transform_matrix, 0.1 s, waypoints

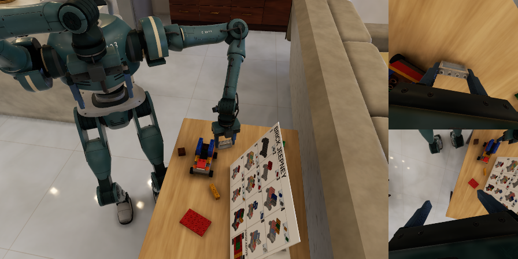R 416 15 505, 0 0 -100, 0 100 0, 110. L 271 425 30, 0 0 -100, 9 100 0, 63. Base. Camera 1013 58 929, -68 21 -70, 32 95 -3
right matrix: -1.000 0.000 0.000 0.416 0.000 1.000 0.000 0.015 0.000 0.000 -1.000 0.505; gripper: 0.110
left matrix: -0.996 0.091 0.003 0.271 0.091 0.996 0.000 0.425 -0.003 0.000 -1.000 0.030; gripper: 0.063
base: 0.000 0.000 0.000

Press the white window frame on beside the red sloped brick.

right matrix: -1.000 0.000 0.001 0.416 0.000 1.000 0.000 0.015 -0.001 0.000 -1.000 0.505
left matrix: -0.996 0.091 0.003 0.270 0.091 0.996 0.000 0.425 -0.003 0.000 -1.000 0.031; gripper: 0.053
